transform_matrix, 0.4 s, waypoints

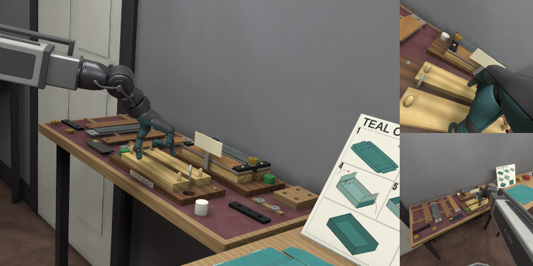R 673 -106 62, 1 1 -100, 100 -1 1, 50, tips 15 1 122, 15 96 121, 7 36 87, -9 31 78, -18 32 70. Base. Camera 232 -1396 527, 38 88 -28, 92 -37 9
matrix: 0.009 1.000 0.006 0.673 1.000 -0.009 0.008 -0.106 0.008 0.006 -1.000 0.062; gripper: 0.050; thumb: 0.015 0.001 0.122; index: 0.015 0.096 0.121; middle: 0.007 0.036 0.087; ring: -0.009 0.031 0.078; little: -0.018 0.032 0.070
base: 0.000 0.000 0.000

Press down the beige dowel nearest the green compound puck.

matrix: 0.312 0.950 0.008 0.671 0.950 -0.312 0.005 -0.075 0.008 0.005 -1.000 0.069; gripper: 0.042; thumb: 0.015 0.007 0.118; index: 0.015 0.090 0.121; ring: -0.009 0.032 0.077; little: -0.018 0.033 0.071
